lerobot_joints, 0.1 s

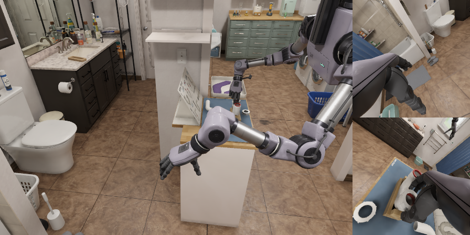R joints -10 50 83 90 -75 -96, 313 -481 133, 1 0 -100, 17 99 0, 62, tips 15 8 124, 24 85 125, 5 84 125, -11 40 66, -27 38 59. L joints 25 25 92 25 -79 1, 592 425 331, 0 0 -100, -100 0 0, 96, tips 15 12 123, 26 -105 124, 5 -106 125, -16 -106 122, -40 -102 103. Torso joints 780. Base. Camera 522 996 919, 12 -83 -54, -99 -14 -2
{"right_j1.pos": -10.3, "right_j2.pos": 50.2, "right_j3.pos": 83.5, "right_j4.pos": 89.7, "right_j5.pos": -75.2, "right_j6.pos": -95.6, "right_grip.pos": 64, "right_thumb_x.pos": 14.9, "right_thumb_y.pos": 8.0, "right_thumb_z.pos": 124.2, "right_index_x.pos": 23.9, "right_index_y.pos": 84.9, "right_index_z.pos": 125.3, "right_middle_x.pos": 5.0, "right_middle_y.pos": 84.4, "right_middle_z.pos": 125.0, "right_ring_x.pos": -11.3, "right_ring_y.pos": 40.1, "right_ring_z.pos": 66.0, "right_little_x.pos": -27.1, "right_little_y.pos": 37.8, "right_little_z.pos": 59.4, "left_j1.pos": 24.8, "left_j2.pos": 24.9, "left_j3.pos": 91.8, "left_j4.pos": 24.7, "left_j5.pos": -79.5, "left_j6.pos": 0.7, "left_grip.pos": 100, "left_thumb_x.pos": 15.0, "left_thumb_y.pos": 12.0, "left_thumb_z.pos": 123.1, "left_index_x.pos": 25.9, "left_index_y.pos": -105.5, "left_index_z.pos": 124.4, "left_middle_x.pos": 5.0, "left_middle_y.pos": -106.2, "left_middle_z.pos": 125.3, "left_ring_x.pos": -16.1, "left_ring_y.pos": -106.4, "left_ring_z.pos": 121.7, "left_little_x.pos": -39.7, "left_little_y.pos": -102.1, "left_little_z.pos": 103.2, "t1.pos": 780.1, "forward.pos": 0.0, "left.pos": 0.0, "turn_left.pos": 0.0}

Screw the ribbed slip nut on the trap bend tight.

{"right_j1.pos": 0.7, "right_j2.pos": 43.1, "right_j3.pos": 76.9, "right_j4.pos": 77.4, "right_j5.pos": -97.2, "right_j6.pos": -115.3, "right_grip.pos": 65, "right_thumb_x.pos": 14.8, "right_thumb_y.pos": 7.4, "right_thumb_z.pos": 124.2, "right_index_x.pos": 24.0, "right_index_y.pos": 84.7, "right_index_z.pos": 125.3, "right_middle_x.pos": 5.0, "right_middle_y.pos": 84.4, "right_middle_z.pos": 125.0, "right_ring_x.pos": -11.3, "right_ring_y.pos": 40.0, "right_ring_z.pos": 66.1, "right_little_x.pos": -27.4, "right_little_y.pos": 37.7, "right_little_z.pos": 59.5, "left_j1.pos": 24.8, "left_j2.pos": 25.0, "left_j3.pos": 91.8, "left_j4.pos": 24.9, "left_j5.pos": -79.4, "left_j6.pos": 0.8, "left_grip.pos": 100, "left_thumb_x.pos": 15.0, "left_thumb_y.pos": 11.9, "left_thumb_z.pos": 123.1, "left_index_x.pos": 25.9, "left_index_y.pos": -105.4, "left_index_z.pos": 124.4, "left_middle_x.pos": 5.0, "left_middle_y.pos": -106.2, "left_middle_z.pos": 125.3, "left_ring_x.pos": -16.1, "left_ring_y.pos": -106.4, "left_ring_z.pos": 121.6, "left_little_x.pos": -39.7, "left_little_y.pos": -102.0, "left_little_z.pos": 103.2, "t1.pos": 780.1, "forward.pos": 0.0, "left.pos": 0.0, "turn_left.pos": 0.0}
